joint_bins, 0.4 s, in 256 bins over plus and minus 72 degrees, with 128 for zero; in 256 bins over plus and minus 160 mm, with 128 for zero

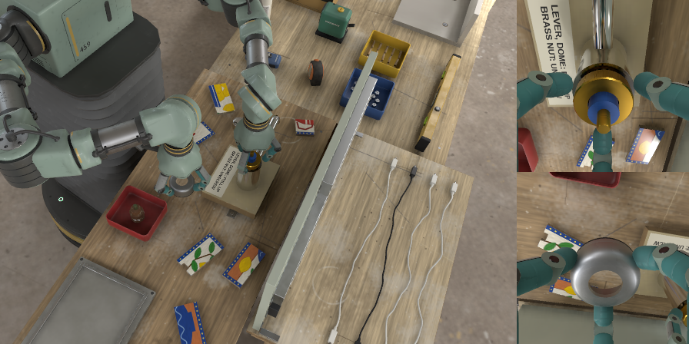R joints 105 35 -92 91 -118 118 116, 530 -191 207, 0 0 -100, 17 99 0, 51, tips 0 -32 146, 30 18 146, -30 18 146. L joints 101 2 -102 57 -107 104 60, 598 -3 143, 0 0 -100, 77 64 0, 57, tips 0 37 146, 31 -18 147, -31 -18 147. Torso joints 308. Base. Camera 922 -616 1201, -23 47 -85, 82 56 9

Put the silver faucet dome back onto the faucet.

128 128 128 128 128 128 128 65 128 128 128 128 128 128 128 128 128 125 128 134 128 120 133 210 90 128 125 128 125 130 128 131 130 128 128 128 128 128
